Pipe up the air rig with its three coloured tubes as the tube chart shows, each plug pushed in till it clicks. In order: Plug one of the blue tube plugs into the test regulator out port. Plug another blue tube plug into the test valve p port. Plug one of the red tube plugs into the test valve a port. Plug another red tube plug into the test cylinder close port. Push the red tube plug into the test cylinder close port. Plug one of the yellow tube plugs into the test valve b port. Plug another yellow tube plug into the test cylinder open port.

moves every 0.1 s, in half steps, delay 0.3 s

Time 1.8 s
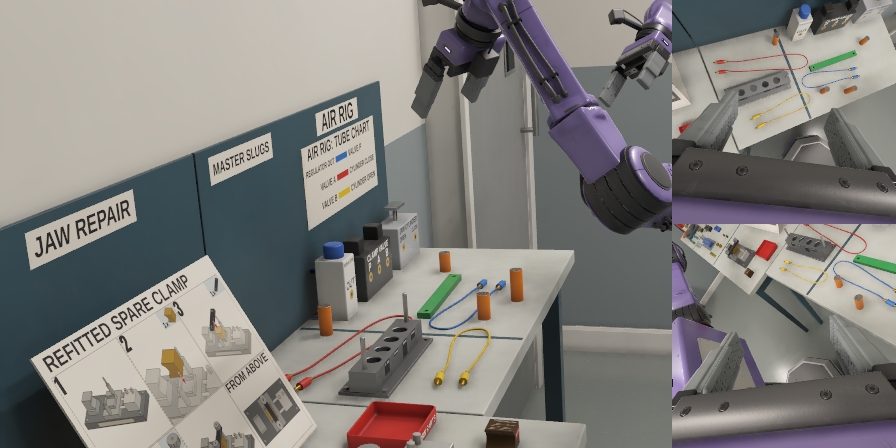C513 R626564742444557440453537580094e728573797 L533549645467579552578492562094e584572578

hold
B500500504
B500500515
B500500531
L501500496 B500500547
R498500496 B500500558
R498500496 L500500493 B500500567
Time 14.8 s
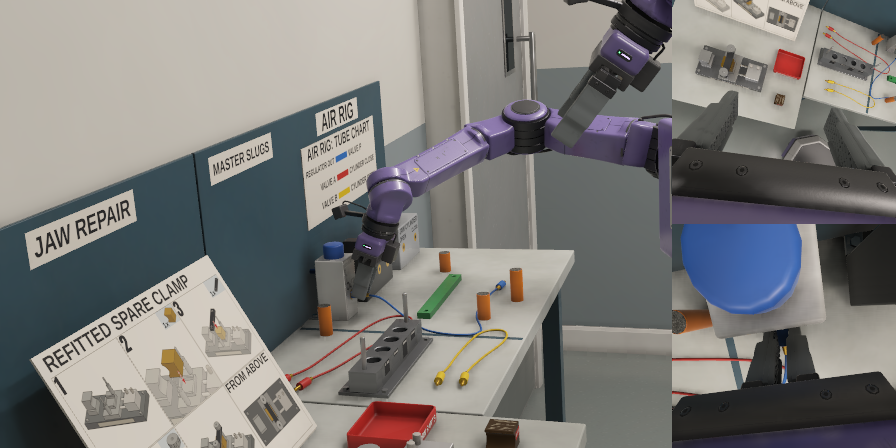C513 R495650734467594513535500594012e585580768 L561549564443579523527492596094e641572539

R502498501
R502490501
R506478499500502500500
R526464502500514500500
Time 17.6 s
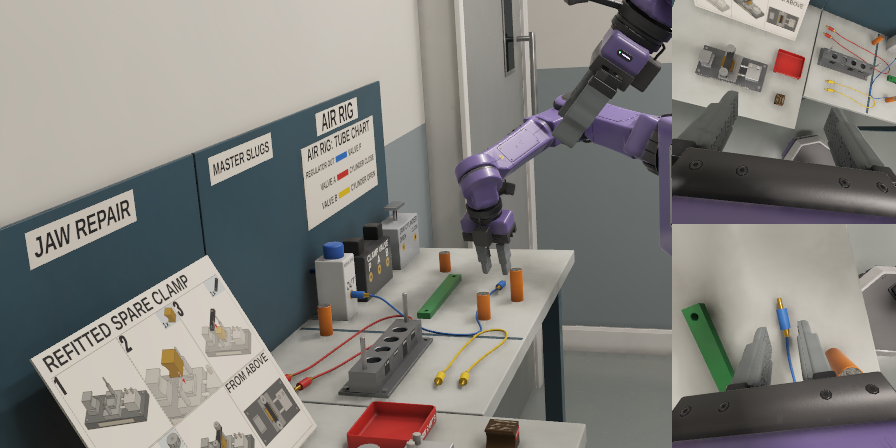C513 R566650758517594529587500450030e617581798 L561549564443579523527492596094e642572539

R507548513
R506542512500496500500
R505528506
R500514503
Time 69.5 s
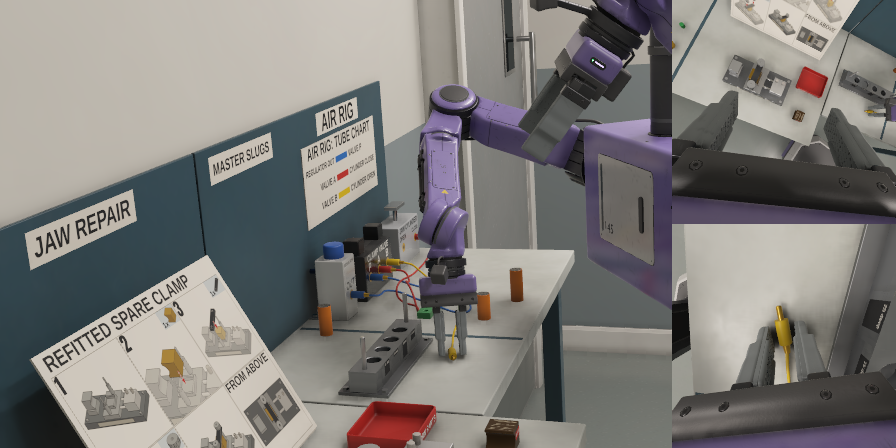C513 R533659672499597477400500504013e548568758 L548549547441579515514492599094e631572533

R500484500
R499460504
R499434512
R497410528
R494394551500502500500 L502498501
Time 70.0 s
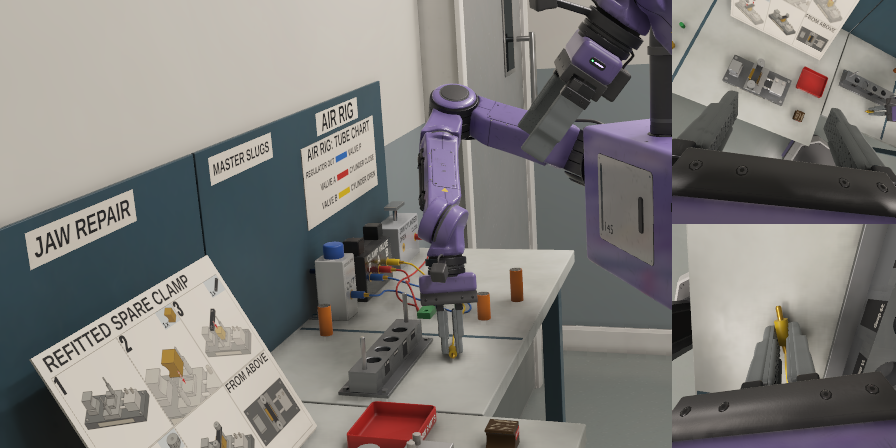C513 R533658672499597477400500504012e548568758 L547549546441579515514492599094e631572533

R490388576500504500500
R490388593501506498500
R490394606501508498500
R490402616503514500500
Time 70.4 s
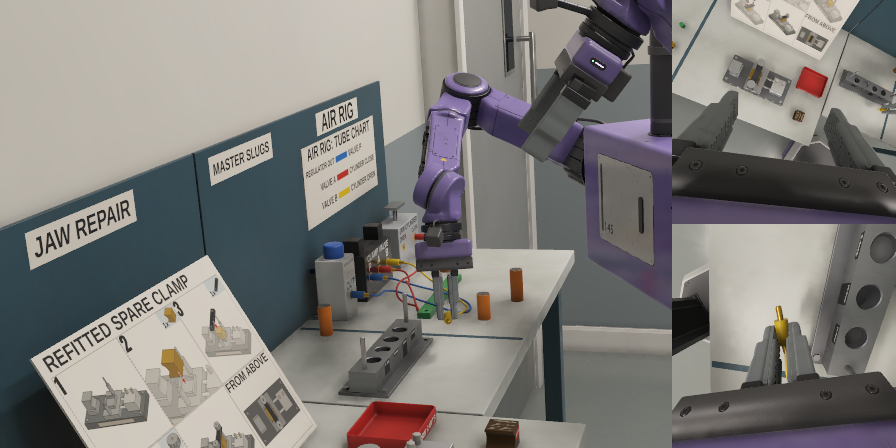C513 R532642678498597477400499505012e554563765 L548549546441579515514491599094e631572533

R490416626503520500500
R490430636503528500500
R490444641501534498500
R491458647501540498500
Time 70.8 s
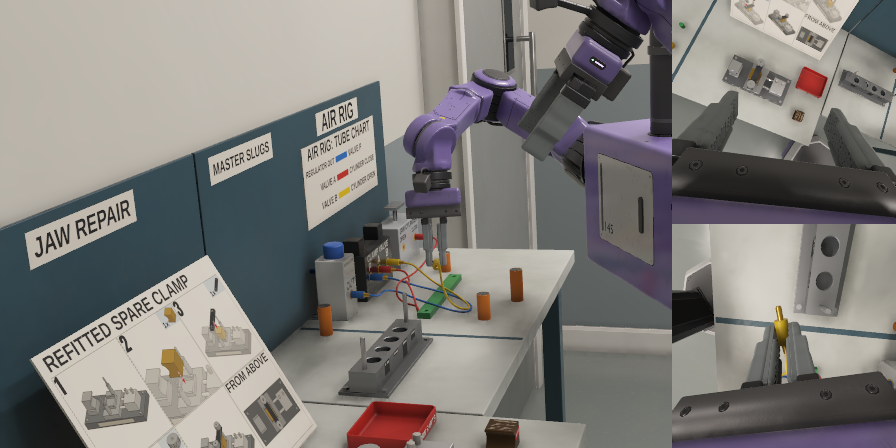C513 R530624696497597477401499511012e570564781 L548549547441579515514492599094e631572533

R493468648501544498500
R495478652502550497500e562614525 Le500502500
R499488653502558497500
R504500656504568498500
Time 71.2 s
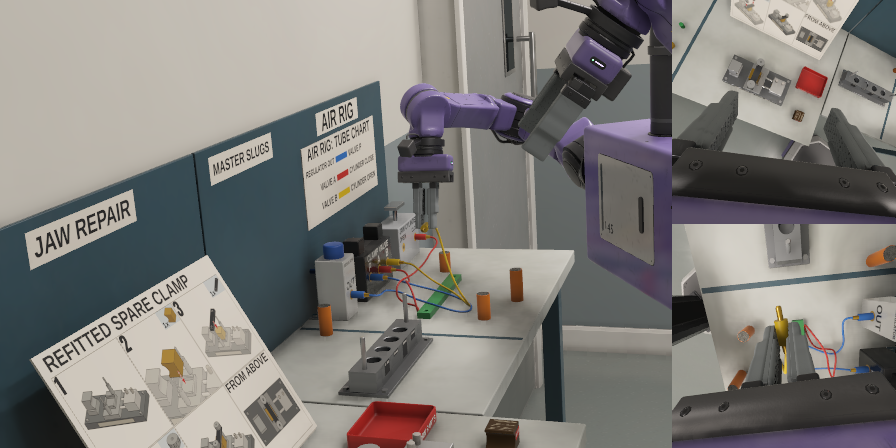C513 R528614721492597477405499531012e585578793 L548549547441579515514492599094e631572533

R509512656503574500500
R515524655503582500500
R519534656502586497500
R521536654502588497500
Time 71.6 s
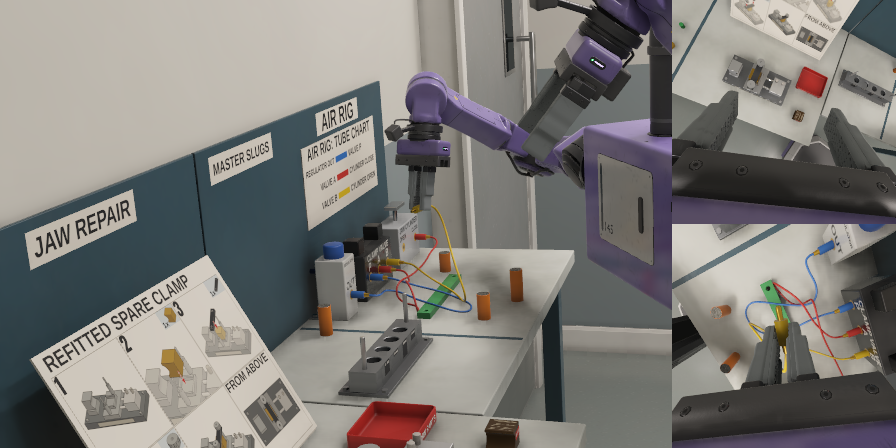C513 R528612747485597481421500562012e596598796 L548549547441579515514491599094e631572533

R521540654502590497500
R522542653501588498500
R524554644501584498500
R524570629503578500500
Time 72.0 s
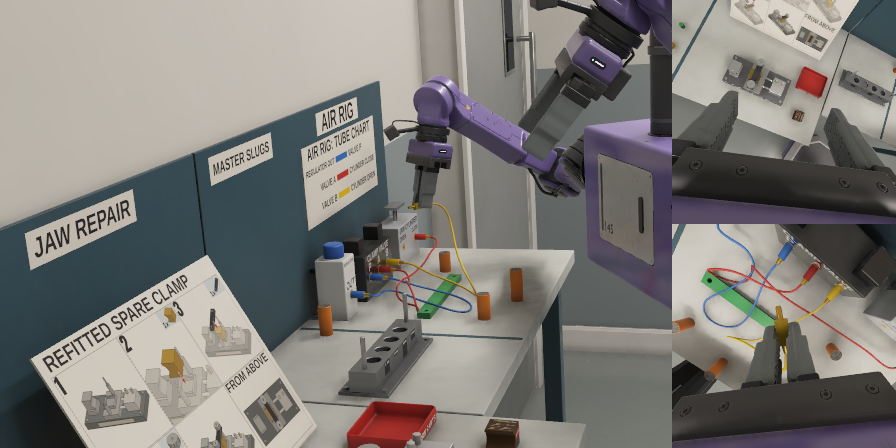C513 R531617773479597490461501592012e609610795 L548549547441579515514492599094e631572533

R525586609503568500500
R523596588503556500500
R519590567503544500500
R515572547501532498500
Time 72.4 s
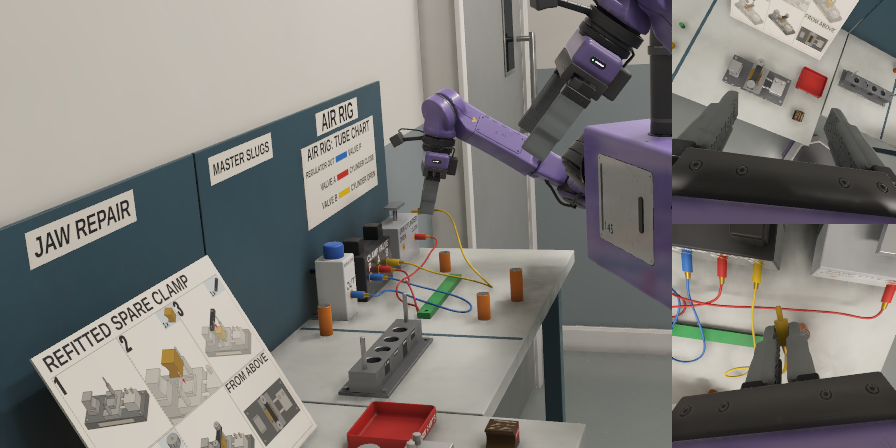C513 R535627797477597501509501600012e618616792 L548549547441579515514492599094e631572533

R509546527501520498500
hold
hold
hold
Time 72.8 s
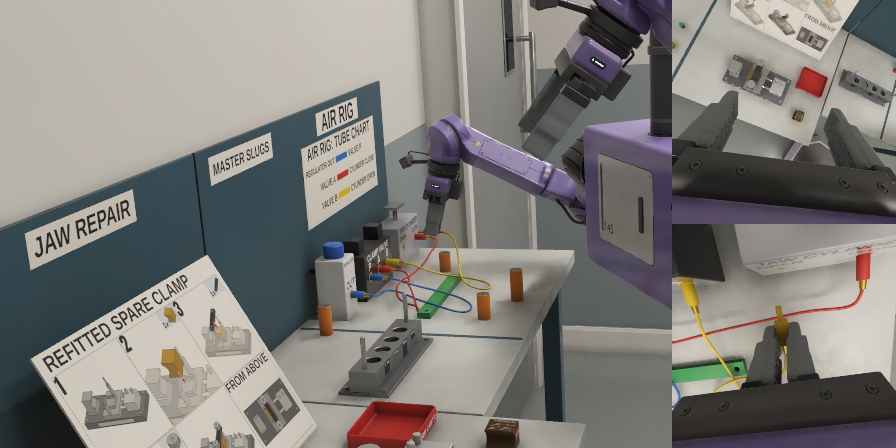C513 R538642808479597507534501594012e623625788 L548549547441579515514492599094e631572533

hold
R489506504
R478512509
R466522512
R460528512500500503500
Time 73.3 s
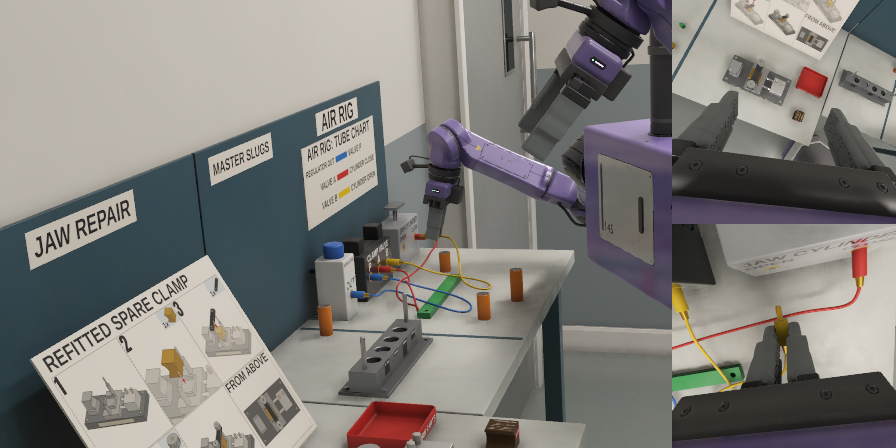C513 R538643809479597508536500593012e623626787 L548549547441579515514492599094e631572533

R463530512
R472524511
R476514509
R477504507e477504500
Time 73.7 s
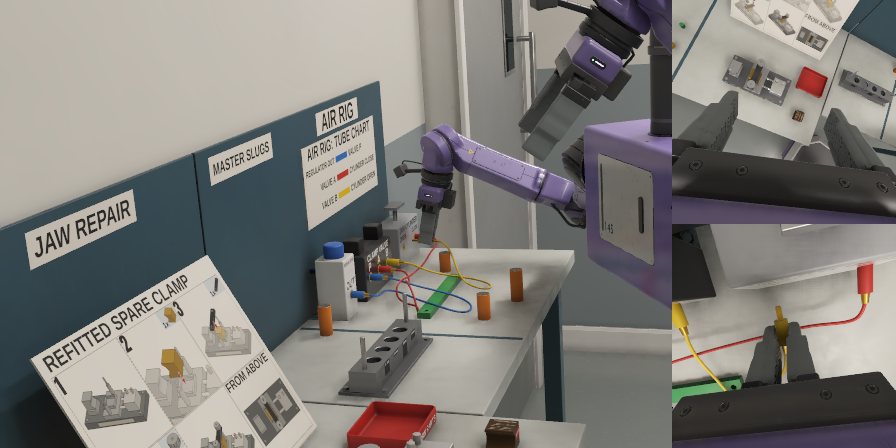C513 R533647810479598508536500593012e620626787 L548549547441579515514492599094e631572533

R474500508502500501500
R471498508
R466498509502498504500
R463498509
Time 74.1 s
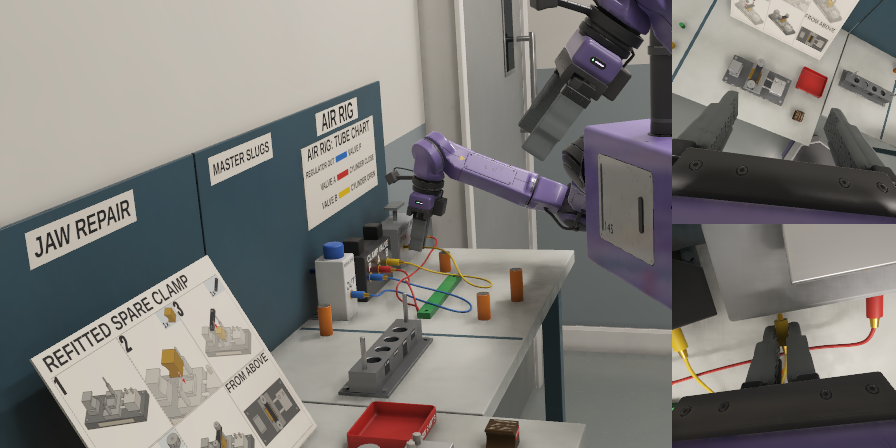C513 R529650812479597508536500593012e616627787 L548549547441579515514492599094e631572533

R460498510 L494502501
R461498508
R463498509504500508500e489498502
R466498509e494498501 L483504502
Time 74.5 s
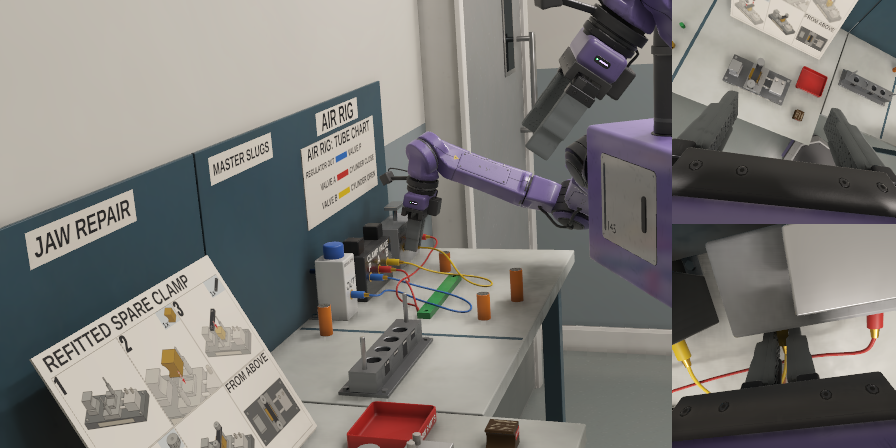C513 R526650813480598507536500593012e612626788 L549549546440579515514492599094e630572533

R479498504504498508500e510498500 L482504501
R493498502504498505500
R501498498
R506498495 L487504500
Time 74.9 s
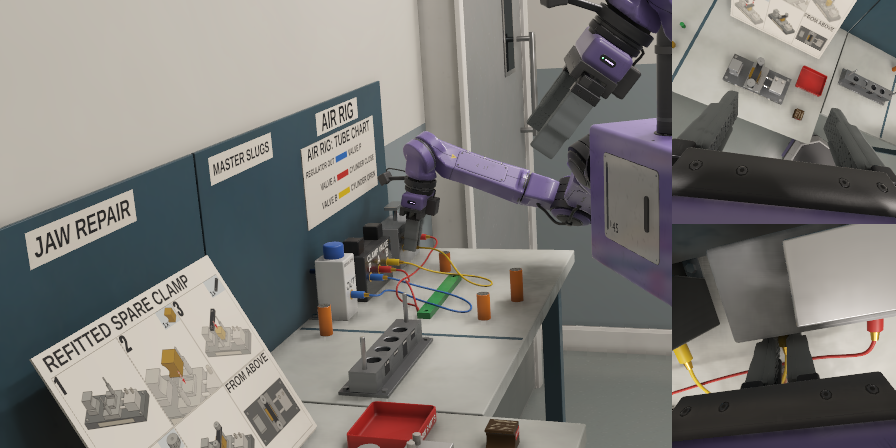C513 R526650813481598507537501593012e611625789 L550548546440578515514492599094e631573533

R508498493 L493502500
R508498493 L494502501
hold
R508496493
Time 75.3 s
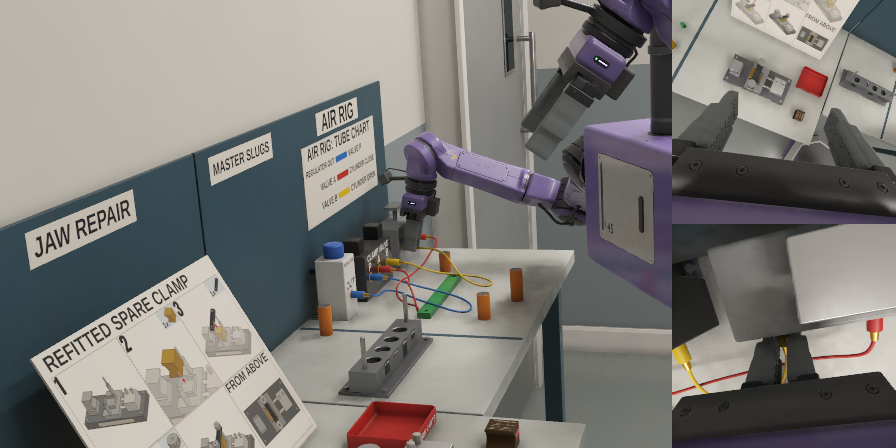C513 R526650813480598509536499593012e614624789 L548549546440579515513492599094e631573533

R509496494498500499500 L501500498
hold
R509496494498500499522
R505498496
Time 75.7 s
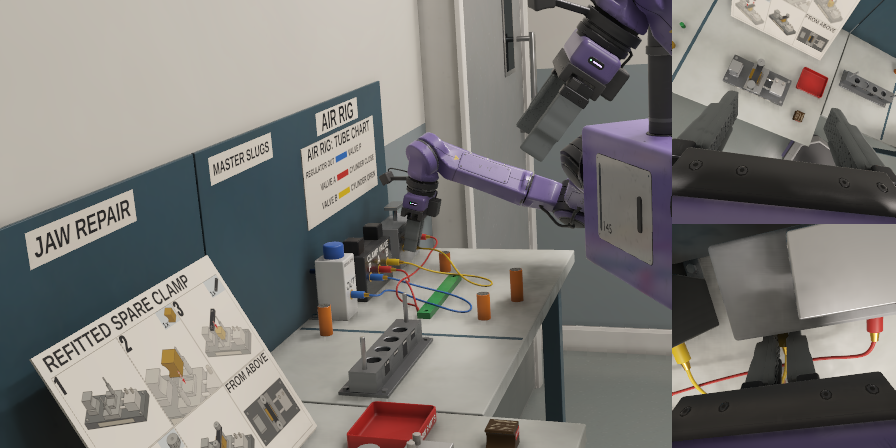C513 R526650813478597509536499593012e615625788 L547549547441579515513492599094e631572533

R500496500 L508498496
R494490501 L504500498
R497478498
R516450489500500503500 L500500500
